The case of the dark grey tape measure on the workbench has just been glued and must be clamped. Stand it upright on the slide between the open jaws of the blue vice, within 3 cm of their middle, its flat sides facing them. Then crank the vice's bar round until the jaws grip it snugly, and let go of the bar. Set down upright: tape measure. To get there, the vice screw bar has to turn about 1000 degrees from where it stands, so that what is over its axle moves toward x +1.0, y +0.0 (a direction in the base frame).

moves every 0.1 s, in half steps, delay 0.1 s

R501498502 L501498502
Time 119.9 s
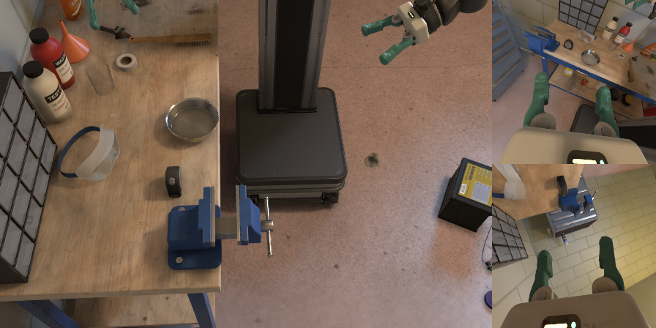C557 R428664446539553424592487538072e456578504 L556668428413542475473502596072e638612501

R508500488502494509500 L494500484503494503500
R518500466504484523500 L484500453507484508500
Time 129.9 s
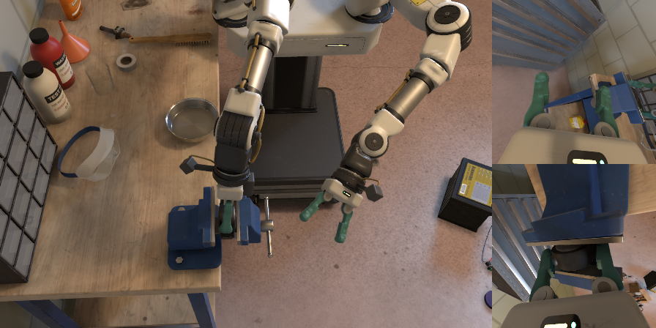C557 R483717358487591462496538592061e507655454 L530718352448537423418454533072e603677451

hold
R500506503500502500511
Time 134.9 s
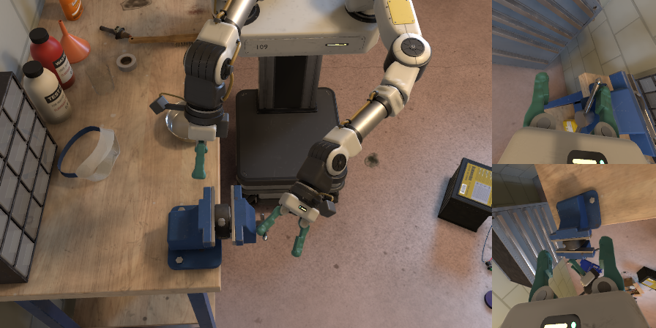C557 R471690373486591462497538592072e506638467 L508724345447537424418453534072e585695446

L510600497
L509598526
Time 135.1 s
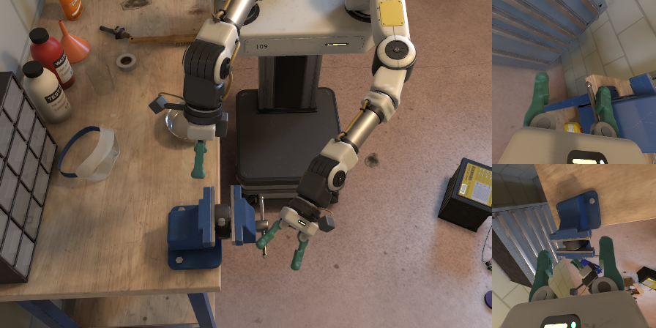C557 R471690374486591462497538592072e506638467 L508732342447536423419453534072e577696446

R503500500 L507584557502498496500
L499562585
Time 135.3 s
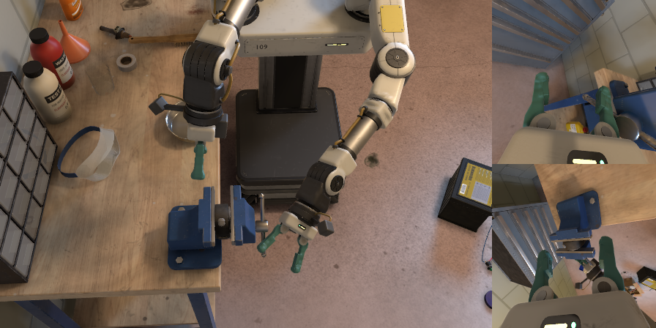C557 R471690373486592462497538593072e506638467 L509740345448536423419452533072e578702447

R501496504 L492516602497500497500e572572541
L491472600e572528528
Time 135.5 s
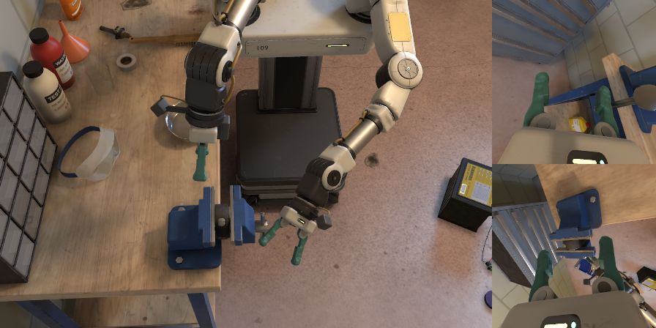C557 R472690373486592462497538593072e506638467 L509746353448538423418453532071e585712451

L489440586e561492513
L488416563e543474500
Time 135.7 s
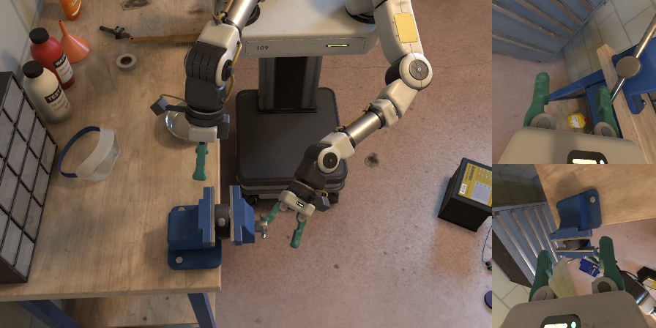C557 R472690373486592462497538593072e506637467 L509742362449537422418453532070e592716454

L488400529
L491396492
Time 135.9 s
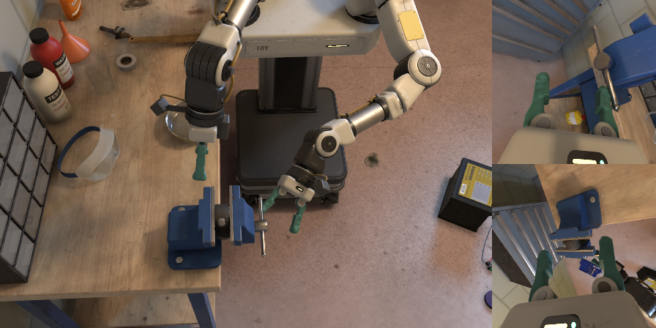C557 R472690373486592462497538593072e506637467 L508734366449537422417453532070e597714455

L495410454
L498428428
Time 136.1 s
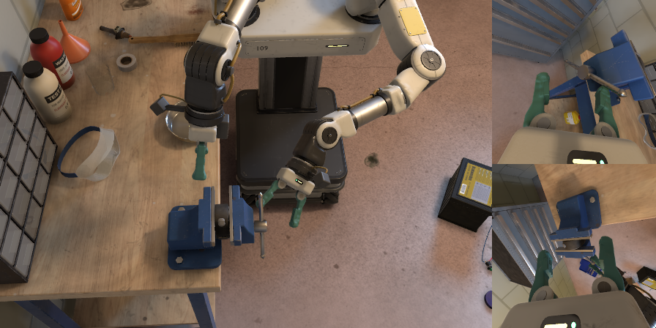C557 R472690373486592462497538593072e506637467 L508726364449538423417454532071e597708452

R500498503 L502468411
L507506404
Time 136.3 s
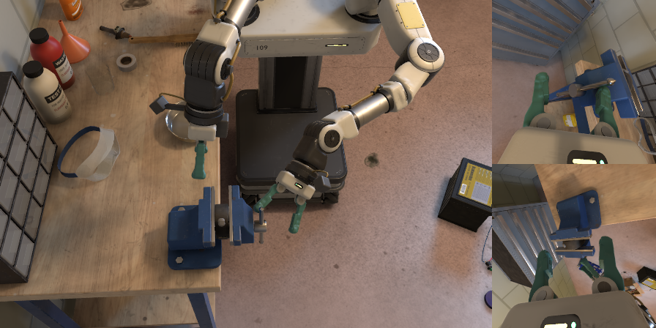C557 R472690373486591462497538592072e506637467 L507720356448538424417455533072e594700449

R500500500 L509538418
L510558441e428512496
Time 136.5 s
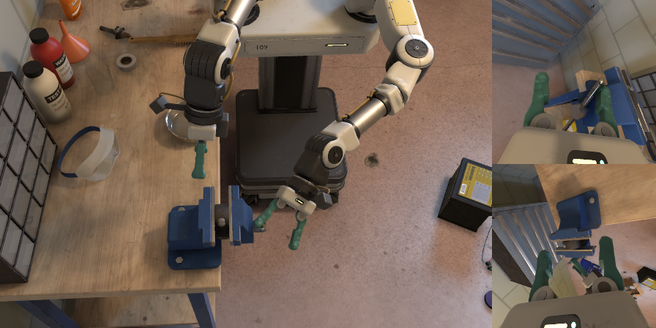C557 R472690373486591462497538592072e506638467 L506722347447538424418454534072e586696447

L512560465e447526503
L513562484
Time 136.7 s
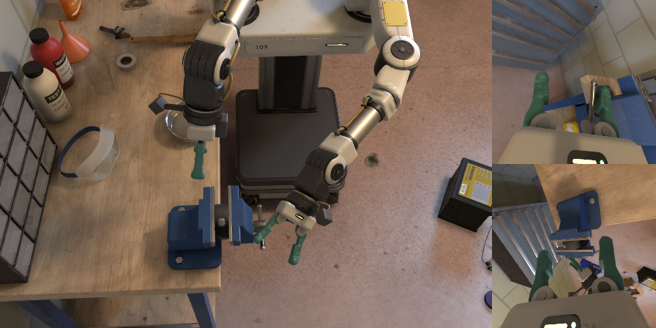C557 R471690373486591462497538592072e506638467 L506727343447537424418453534072e579696446

L511552498
L511542504
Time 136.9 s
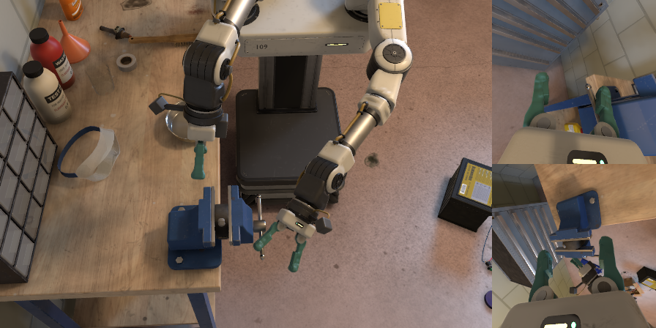C557 R471690373486591462497538592072e506638467 L507732341447536423418453534072e576699446

L508528506
hold
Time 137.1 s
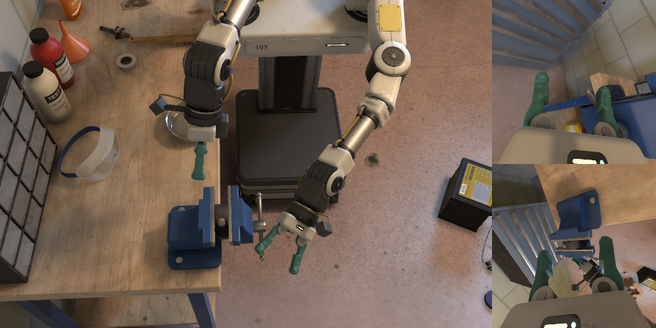C557 R471690373486592462497538592072e506638467 L507735342447536423419453534072e575701447

R501498502
hold
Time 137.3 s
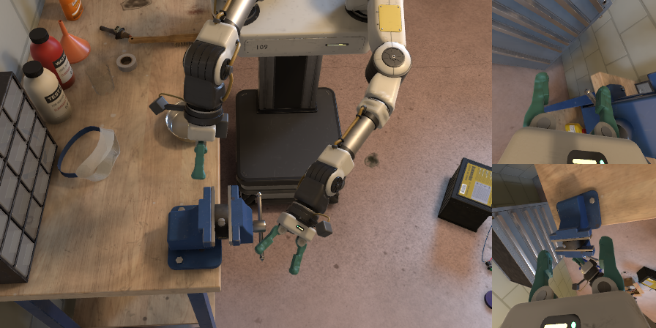C557 R471690373486591462497538592072e506637467 L507735342447536423419453533072e575701447

hold
L508494501
L514478501
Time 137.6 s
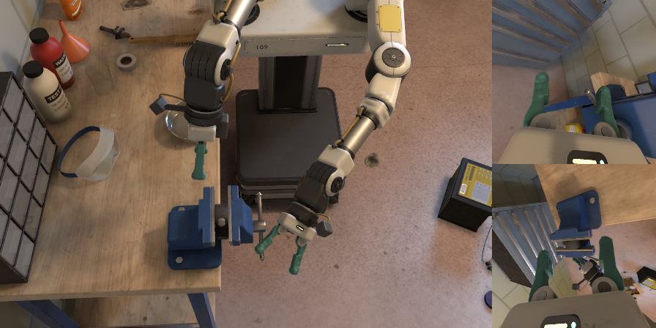C557 R472690373486592462497538592072e506638467 L507735342447536423419452533072e575701447

L535470510
L556472525
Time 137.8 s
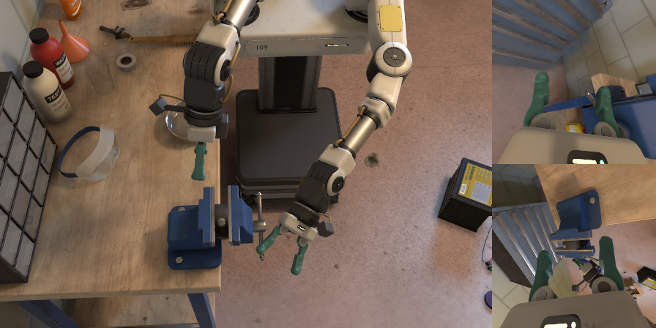C557 R471690373486592462497538593072e506638467 L508734341448537423418453533072e577700447

L575470535
L577464537
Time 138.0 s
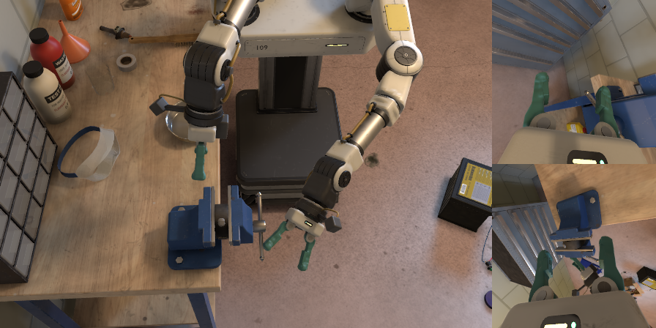C557 R472690373486592462497538593072e506637467 L513731343448537423418454533072e584700447

L564466532
L548474525
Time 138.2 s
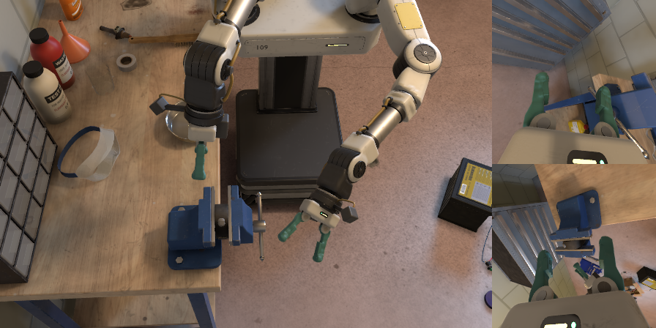C557 R472690373486592462497538593072e506637467 L521727346448537423418453533072e594700449

L526486515
hold
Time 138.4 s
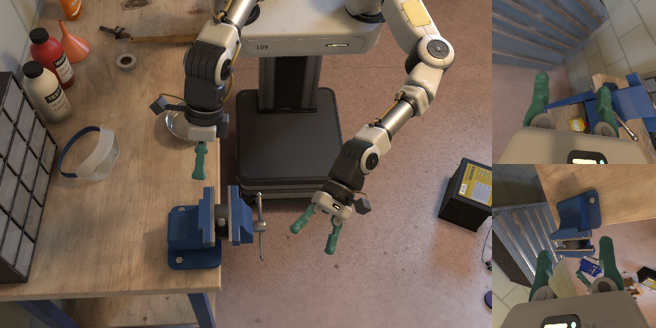C557 R472690373486592462497538593072e506637467 L526725349448537423418454533072e600699451

hold
hold
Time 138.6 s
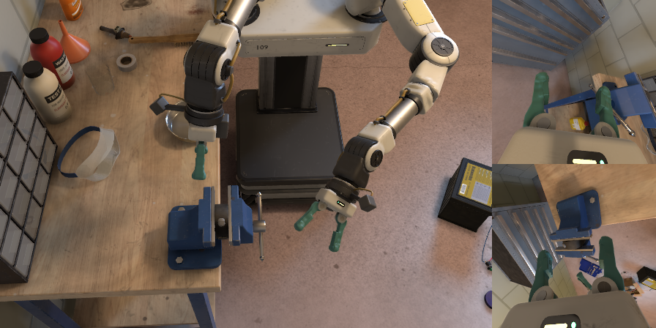C557 R472690373486592462497538593072e506637467 L527724349448537423418453533072e602699452

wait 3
L501496504
hold
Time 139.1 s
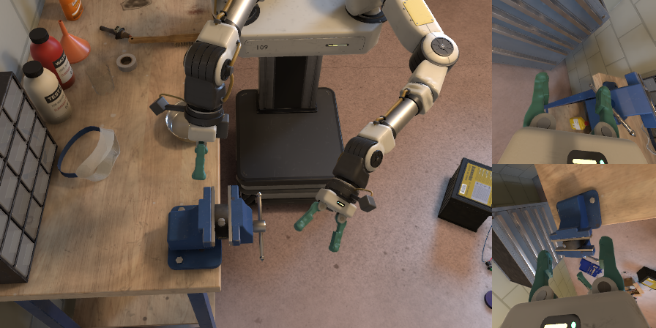C557 R472690373486592462497538592072e506637467 L527724349448537423418454533072e602699452

hold
hold
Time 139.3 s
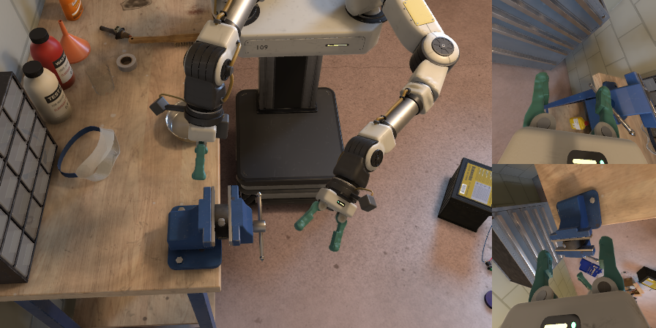C557 R472690373486592462497538593072e506637467 L527724350448537423418454533072e602699452

hold
hold
